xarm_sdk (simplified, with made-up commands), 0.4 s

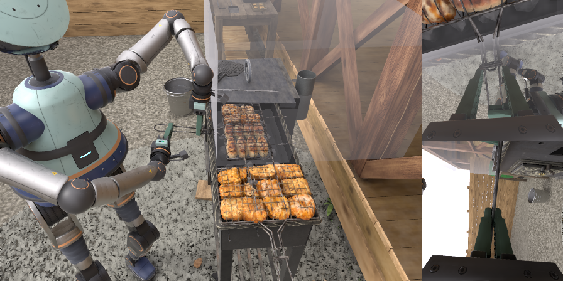R 155 329 992, -57 82 0, 0 0 -100, 4. L 251 386 1003, -7 -3 -100, 57 -82 -2, 34. Camera 897 -269 1744, -50 56 -66, 75 66 0
right.set_servo_cartesian([154.5, 329.5, 992.2, -90.0, 0.1, 34.8])
right.set_gripper_position(42)
left.set_servo_cartesian([251.2, 386.3, 1002.8, -179.0, 4.4, 35.0])
left.set_gripper_position(358)

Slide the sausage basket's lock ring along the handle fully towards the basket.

right.set_servo_cartesian([150.8, 327.5, 992.2, -89.9, 0.2, 34.5])
right.set_gripper_position(3)
left.set_servo_cartesian([277.9, 405.0, 1003.8, -179.1, 3.6, 34.7])
left.set_gripper_position(357)
